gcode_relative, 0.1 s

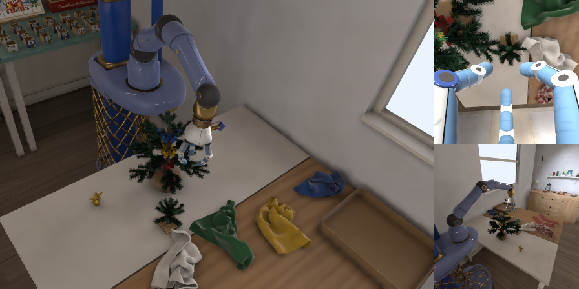R 619 -183 308, -2 -13 -99, 81 -59 7, 41, tips 0 -29 147, 24 14 147, -24 14 147. Base. Camera 1257 -789 1211, -48 55 -68, 66 74 13

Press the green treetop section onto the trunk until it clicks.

G91 G1 X8.6 Y-18.1 Z-13.1 A2.0 B0.5 C8.3 S41.4
